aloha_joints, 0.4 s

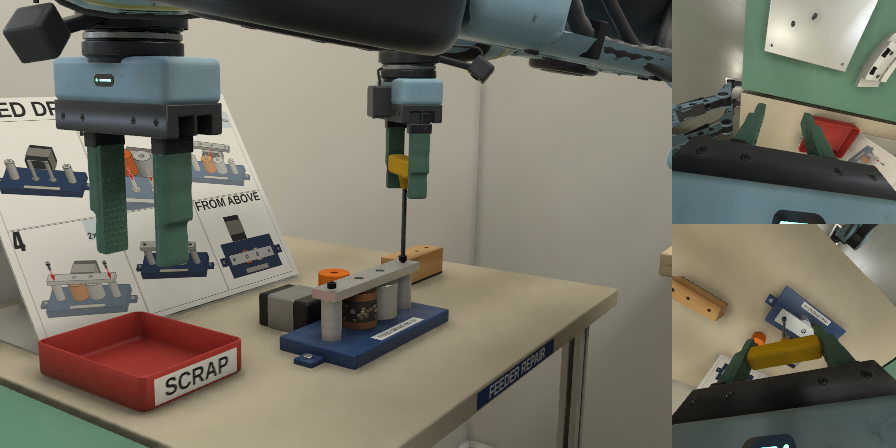R joints 119 22 -86 99 96 -95 -147, 471 -56 168, 0 0 -100, -70 71 0, 79. L joints 132 72 -98 111 -81 96 -55, 439 391 181, 1 0 -100, 100 -6 1, 50. Torso joints 435. Base. Camera 55 748 289, 53 -83 -19, -84 -54 0
[2.310, 1.254, -1.717, 1.932, -1.420, 1.682, -0.953, 0.46, 2.082, 0.382, -1.497, 1.721, 1.678, -1.661, -2.570, 0.72, 0.435, 0.000, 0.000, 0.000]

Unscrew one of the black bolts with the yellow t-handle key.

[2.312, 1.254, -1.716, 1.931, -1.419, 1.683, -0.953, 0.46, 2.109, 0.380, -1.508, 1.719, 1.697, -1.662, -2.279, 0.63, 0.434, 0.000, 0.000, 0.000]
